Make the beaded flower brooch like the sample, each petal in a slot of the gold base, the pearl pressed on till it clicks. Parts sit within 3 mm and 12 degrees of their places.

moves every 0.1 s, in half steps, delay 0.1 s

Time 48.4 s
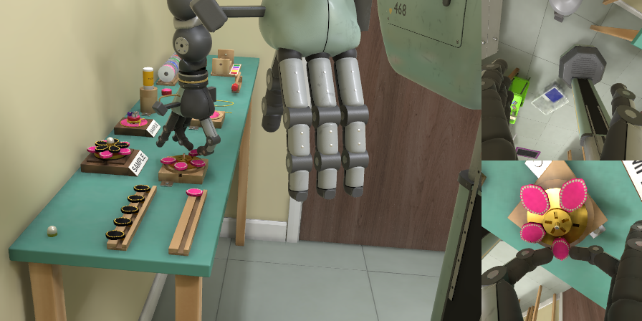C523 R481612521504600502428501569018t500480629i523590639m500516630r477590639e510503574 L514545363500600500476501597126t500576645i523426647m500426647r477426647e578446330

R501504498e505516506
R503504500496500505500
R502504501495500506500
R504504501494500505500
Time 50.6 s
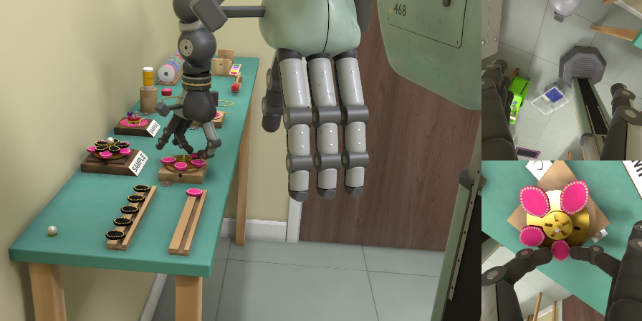C523 R481614520500600498427501569019t500480629i523590639m500517630r477590639e514506577 L514545363500600500476501597126t500576645i523426647m500426647r477426647e578446330

Ri500508494m500504500r500509493
Ri500509493r500508493
Ri500506495r500505495
Ri500504496r500504497
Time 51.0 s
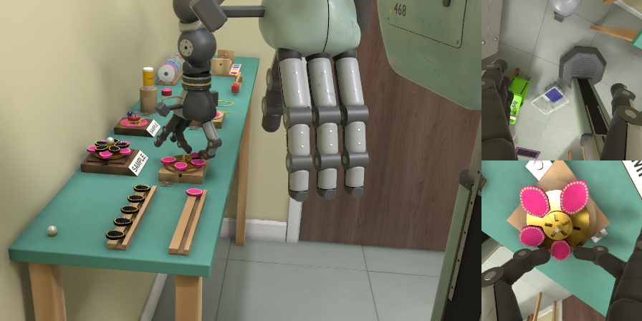C523 R481614520500600498427501569026t500477629i523598634m500521631r477598633e514506577 L514545363500600500476501597126t500576645i523426647m500426647r477426647e578446330

Ri500503497
R501496498500502500500
R502482497500508500500i500504496
R502466494500520500500
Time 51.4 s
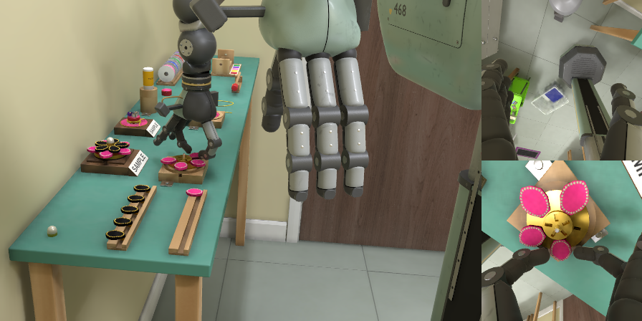C523 R480614520500600498428502569027t500477629i523599632m500522631r477602629e514506577 L514545363500600500476501597126t500576645i523426647m500426647r477426647e578446330

R504462485500548500500
R504466475500576500500
R505474471500592500500
R506480469500600500500e475490480 Le498500499
